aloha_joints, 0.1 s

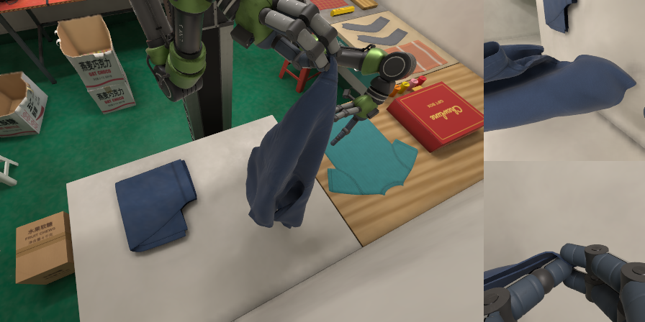R joints -16 19 144 20 -112 25, 563 -36 679, 94 34 -3, 17 -38 91, 0, tips 0 -3 144, 12 6 145, -12 5 145. L joints 20 6 103 24 -106 -106, 496 205 316, 7 -87 -48, 16 49 -86, 126, tips 0 75 145, 12 -74 147, -12 -74 147. Torso joints 816. Base. Camera 753 -257 865, -43 25 -87, 43 90 5
[0.357, 0.102, 1.805, 0.416, -1.853, -1.844, 1.00, 0.000, 0.075, 0.145, 0.012, -0.074, 0.147, -0.012, -0.074, 0.147, -0.277, 0.331, 2.516, 0.356, -1.950, 0.429, 0.00, 0.000, -0.003, 0.144, 0.012, 0.006, 0.145, -0.012, 0.005, 0.145, 0.816, 0.000, 0.000, 0.000]

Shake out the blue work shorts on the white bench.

[0.393, 0.051, 1.907, 0.459, -1.840, -2.011, 1.00, 0.000, 0.075, 0.145, 0.012, -0.074, 0.147, -0.012, -0.074, 0.147, -0.277, 0.330, 2.517, 0.356, -1.949, 0.428, 0.00, 0.000, 0.024, 0.125, 0.012, -0.015, 0.134, -0.012, -0.016, 0.134, 0.816, 0.000, 0.000, 0.000]
